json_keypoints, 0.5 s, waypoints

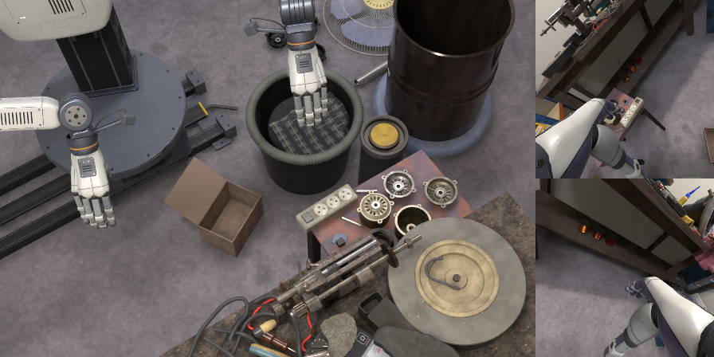R 516 73 636, 0 0 -100, 100 0 0, 96, tips 15 -12 123, 21 106 124, 4 106 125, -13 107 122, -28 104 102. L 376 525 691, 0 0 -100, -100 0 0, 96, tips 15 12 123, 21 -106 124, 4 -106 125, -13 -107 122, -28 -104 102. Base. Camera 1323 405 2072, -49 1 -87, 14 99 -6
{"right": {"points": [515.9, 72.7, 756.5, 457.8, 72.7, 636.5, 573.8, 72.7, 636.4], "thumb": [14.9, -11.9, 123.1], "index": [21.1, 105.6, 124.2], "middle": [3.9, 106.2, 125.3], "ring": [-12.5, 106.7, 121.6], "little": [-28.1, 104.4, 102.2]}, "left": {"points": [376.2, 524.7, 811.3, 318.0, 524.7, 691.4, 434.0, 524.7, 691.2], "thumb": [15.0, 12.0, 123.1], "index": [21.1, -105.7, 124.2], "middle": [4.0, -106.2, 125.3], "ring": [-12.6, -106.9, 121.5], "little": [-28.1, -104.4, 102.2]}, "base": [0.0, 0.0, 0.000]}

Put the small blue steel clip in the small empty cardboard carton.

{"right": {"points": [515.9, 72.5, 714.4, 457.8, 72.7, 594.5, 573.8, 72.6, 594.4]}, "left": {"points": [375.9, 524.6, 769.4, 318.0, 524.6, 649.3, 434.0, 524.7, 649.4]}, "base": [0.0, 0.1, 0.000]}
